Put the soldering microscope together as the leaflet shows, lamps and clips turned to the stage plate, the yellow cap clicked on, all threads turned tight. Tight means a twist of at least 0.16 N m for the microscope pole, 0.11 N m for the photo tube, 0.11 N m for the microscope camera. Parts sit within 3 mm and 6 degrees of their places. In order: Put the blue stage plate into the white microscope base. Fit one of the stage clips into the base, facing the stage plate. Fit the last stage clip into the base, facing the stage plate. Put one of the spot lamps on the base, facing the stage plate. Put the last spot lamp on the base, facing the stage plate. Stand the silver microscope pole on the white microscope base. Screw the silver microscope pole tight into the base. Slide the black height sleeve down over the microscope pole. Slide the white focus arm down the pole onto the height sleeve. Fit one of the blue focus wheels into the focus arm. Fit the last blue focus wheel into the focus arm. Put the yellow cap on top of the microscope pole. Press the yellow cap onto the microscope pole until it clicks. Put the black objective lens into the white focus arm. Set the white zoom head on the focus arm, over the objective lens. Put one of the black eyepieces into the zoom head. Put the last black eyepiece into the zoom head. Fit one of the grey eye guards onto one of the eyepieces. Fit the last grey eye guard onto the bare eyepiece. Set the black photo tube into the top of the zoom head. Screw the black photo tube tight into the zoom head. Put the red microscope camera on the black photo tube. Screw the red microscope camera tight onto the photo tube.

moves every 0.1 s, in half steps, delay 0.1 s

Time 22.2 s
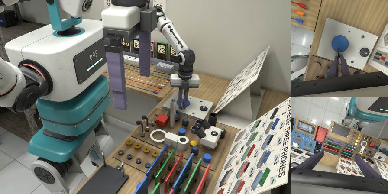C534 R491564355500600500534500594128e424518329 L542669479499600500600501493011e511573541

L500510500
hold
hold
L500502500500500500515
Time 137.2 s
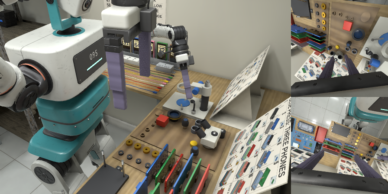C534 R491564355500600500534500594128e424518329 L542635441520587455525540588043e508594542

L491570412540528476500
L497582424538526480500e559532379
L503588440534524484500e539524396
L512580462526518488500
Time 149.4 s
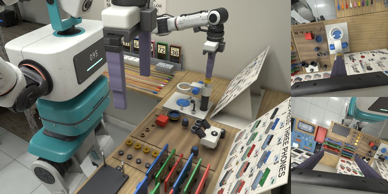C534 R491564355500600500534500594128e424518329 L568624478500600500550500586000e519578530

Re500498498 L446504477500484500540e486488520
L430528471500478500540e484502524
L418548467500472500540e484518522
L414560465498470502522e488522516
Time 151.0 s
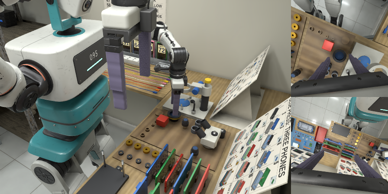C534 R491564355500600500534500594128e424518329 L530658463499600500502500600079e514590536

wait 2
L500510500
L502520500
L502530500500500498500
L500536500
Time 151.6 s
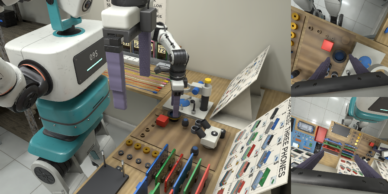C534 R491564355500600500534500594128e424518329 L531662463500600500502500600079e514591536

L500532500
L500522500
hold
L500502500
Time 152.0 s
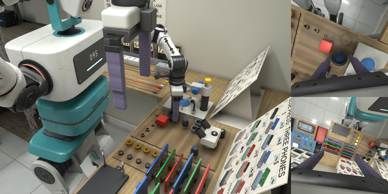C534 R491564355500600500534500594128e424518329 L530667463500600500502500600079e513593535

L500500500
hold
hold
L500500500500500500474
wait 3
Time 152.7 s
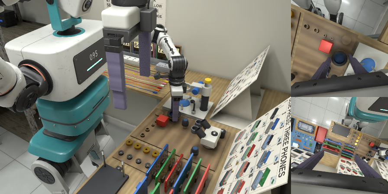C534 R491564355500600500534500594128e424518329 L530667463500600500502500600066e513593536

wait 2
L500492500
L500478500
L502456500e502478504
L502436504e502468506
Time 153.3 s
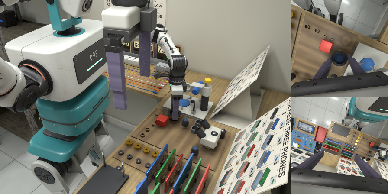C534 R491564355500600500534500594128e424518329 L530664463500600500502500600066e513591536

L506416512
L512400524500498498500
L518398540
L527408558500498498500
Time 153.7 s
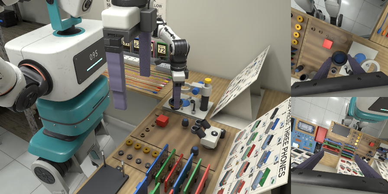C534 R491564355500600500534500594128e424518329 L532645467502600500501500600066e511583540

L535426574
L541448586500498500500
L541476584500498498500
L537504572
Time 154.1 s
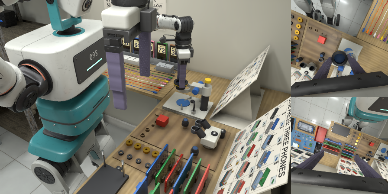C534 R491564355500600500534500594128e424518329 L540631483502600499500501600066e503579549

L527528550
L514546526
L508546510
L502536502
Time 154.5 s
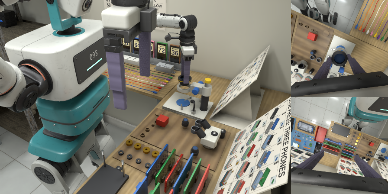C534 R491564355500600500534500594128e424518329 L545638492503600499500501600066e499581552

L500520500
L500508500
hold
hold
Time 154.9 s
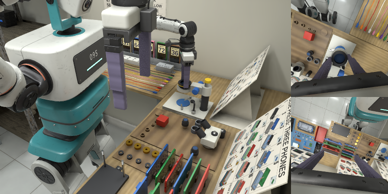C534 R491564355500600500534500594128e424518329 L545642492503600499500501600066e498581553

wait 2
L500502500
L500506500498500500500
L500508500
L500506500
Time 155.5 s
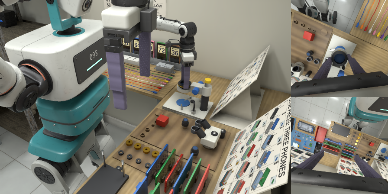C534 R491564355500600500534500594128e424518329 L545643492503600498500502600066e498581553

L500504500
L500504500
L500504500
L500504500
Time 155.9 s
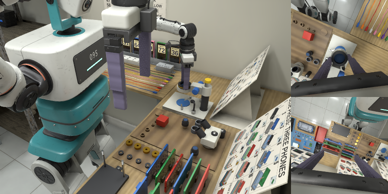C534 R491564355500600500534500594128e424518329 L545644492503600499500501600066e498581553

hold
hold
L502502502
L502502504
L502502504
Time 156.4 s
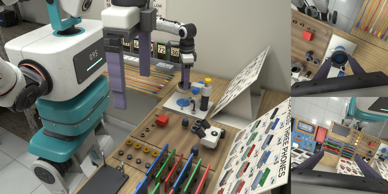C534 R491564355500600500534500594128e424518329 L546644493503600499500501600066e498582553

hold
hold
L500500500
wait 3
L500500500500500500540
hold
hold
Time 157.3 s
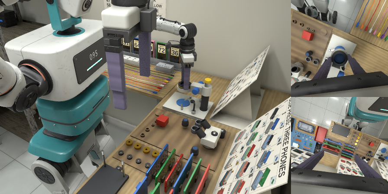C534 R491564355500600500534500594128e424518329 L546644493503600499500501600066e498582553

hold
hold
hold
hold
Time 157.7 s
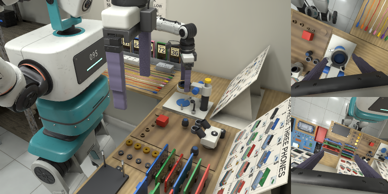C534 R491564355500600500534500594128e424518329 L546644493503600499500501600106e498582553

hold
L500496500
L500482502
L502468494500502498500
L506458470500506498500
L511460440498512498500
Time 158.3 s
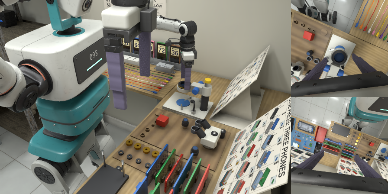C534 R491564355500600500534500594128e424518329 L546639492504600499501501600106e500581551

L521470410498518496500
L527480392498522494500
L529488382498524492500
L529496378496526492500e561500417
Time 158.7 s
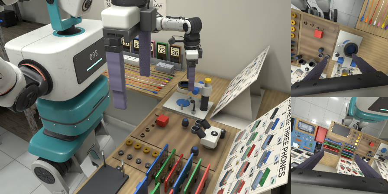C534 R491564355500600500534500594128e424518329 L551633472507600497515502599106e514582537

L529504378496528492500
L529508378498528490500
L529514378498526490500
L529518382498524490500
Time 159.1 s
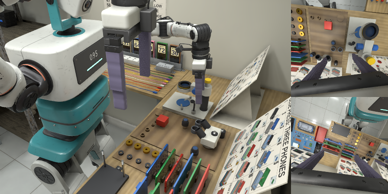C534 R491564355500600500534500594128e424518329 L557634445511599493535502594106e525583516

L527526390498522490500
L523536406498520492500
L515546436498514494500
L510548464498508494500
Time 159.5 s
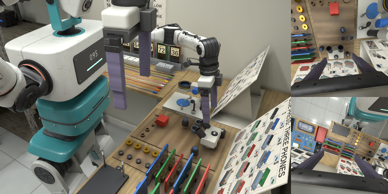C534 R491564355500600500534500594128e424518329 L562640422515598491549500587106e529586499

L506540486498504496500e500512492
L502528498
L502512502
hold
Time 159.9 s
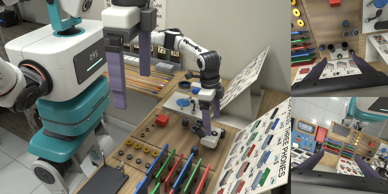C534 R491564355500600500534500594128e424518329 L562648419517598490552500586106e528588498

L500500500
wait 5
L502500500
hold
hold
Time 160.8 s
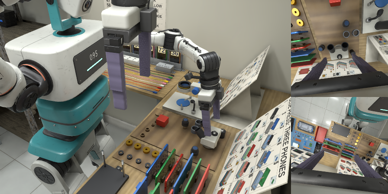C534 R491564355500600500534500594128e424518329 L563648419517598489552500586106e528588498

L500514500
L500530500
L500548500
L500556498
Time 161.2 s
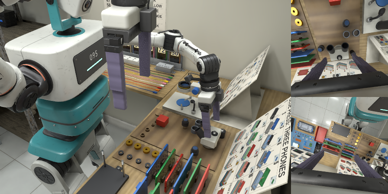C534 R491564355500600500534500594128e424518329 L563652419517598489552500586106e528591498

L500550498
L500534500
L500516502
L500506502
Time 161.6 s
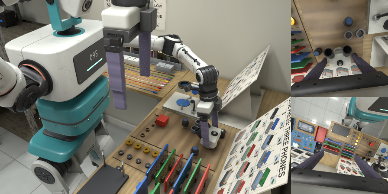C534 R491564355500600500534500594128e424518329 L563662419517598489552500586106e527595498

hold
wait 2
L500498500500500500471
hold
hold
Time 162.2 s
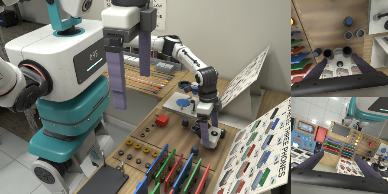C534 R491564355500600500534500594128e424518329 L563662419517598489552500586106e527595498

hold
hold
hold
L500492500
L500476500
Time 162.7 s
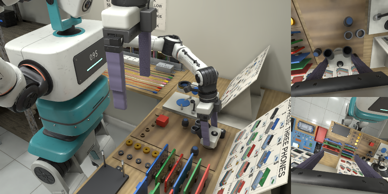C534 R491564355500600500534500594128e424518329 L563662419517598490552500586092e527595498

L500452508
L496432520
L488420542e501460544
L483416570e493460570
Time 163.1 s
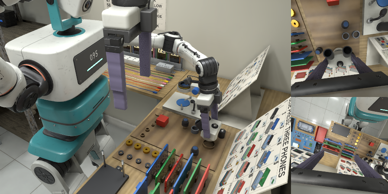C534 R492564355500600500534500594128e424518329 L562649424517598490552500586092e528589503

L477420590e483466588
L475428600500500498500e473470596
L473434602e467472592
L473436606e459476590
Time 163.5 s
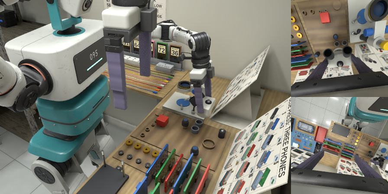C534 R492564355500600500534500594128e424518329 L557634445519598489552500586092e522583523

L473440608500500500500e449476593
L473444610
L473450612
L473456612500500498500
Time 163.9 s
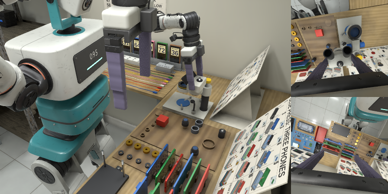C534 R492564355500600500534500594128e424517329 L551623469519598489552500586092e510578542

L473470608
L475486600
L483510578
L491534548
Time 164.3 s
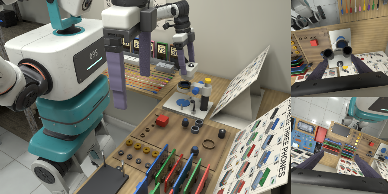C534 R491564355500600500534500594128e424517329 L546620490520597488552500586092e493577557

L494542524
L498534508
L500518502
hold
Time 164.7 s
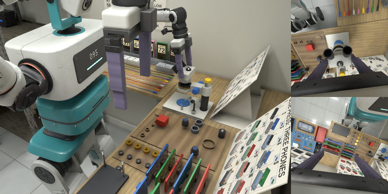C534 R492564355500600500534500594128e424517329 L546628493519597489552499586092e488577559

L498498500
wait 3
L500498500
L500502498
L500504498
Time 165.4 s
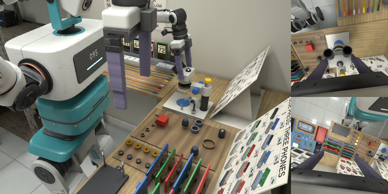C534 R492564355500600500534500594128e424517329 L546629493519597489552499586092e488577559

L500502498
L498500498
L498502498
L500502500
